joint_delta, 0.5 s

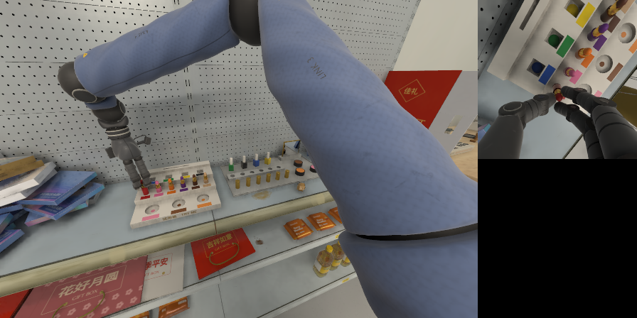R joints 131 -1 -117 91 -66 43 -31, 707 168 97, -5 -5 -100, -86 -51 7, 0, tips 0 -13 177, 15 15 178, -15 5 175. Torso joints 527. Base. Head -18 28. Camera 143 -31 451, 84 -27 -47, -31 -95 0

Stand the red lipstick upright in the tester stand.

R492502500505504490506499t500509497i500487495m500500500 B500500500
